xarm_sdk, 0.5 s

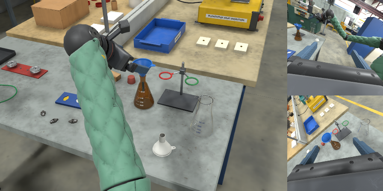R 920 -380 1162, 78 -19 -59, -39 -90 -22, 110. L 640 127 1205, 3 -100 -7, -99 -4 15, 110. Camera 280 -718 1585, 71 34 -62, 40 -91 -3
right.set_servo_cartesian([920.0, -380.2, 1162.0, -159.8, -50.8, -39.4])
right.set_gripper_position(850)
left.set_servo_cartesian([639.9, 127.1, 1204.8, 114.9, -80.3, -22.8])
left.set_gripper_position(850)

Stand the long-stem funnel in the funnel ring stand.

right.set_servo_cartesian([1013.6, -331.2, 1139.9, -175.6, -34.2, -34.2])
left.set_servo_cartesian([639.3, 128.3, 1205.0, 115.1, -80.4, -22.9])
